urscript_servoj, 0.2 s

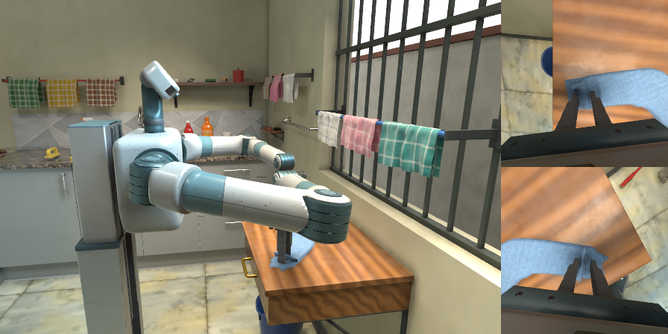R joints 85 33 -94 127 -98 87 -43, 456 -107 839, 0 0 -100, -68 -74 0, 28. L joints 84 41 -91 118 83 -88 91, 524 177 838, -1 0 -100, 24 -97 0, 28. Torso joints 641. Base. Camera 203 -1046 1372, 14 96 -23, 99 -15 -1
servoj([1.4814, 0.5750, -1.6414, 2.2156, -1.7031, 1.5185, -0.7522]) # right
rq_move(200) # right
servoj([1.4621, 0.7166, -1.5932, 2.0537, 1.4549, -1.5298, 1.5801]) # left
rq_move(199) # left
set_torso([0.641])
set_base([0.000, 0.000, 0.0000])

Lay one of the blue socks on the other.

servoj([1.4808, 0.5853, -1.6416, 2.2307, -1.7038, 1.5196, -0.7474]) # right
rq_move(186) # right
servoj([1.4601, 0.7314, -1.5933, 2.0589, 1.4537, -1.5285, 1.5706]) # left
rq_move(185) # left
set_base([0.000, 0.000, 0.0002])
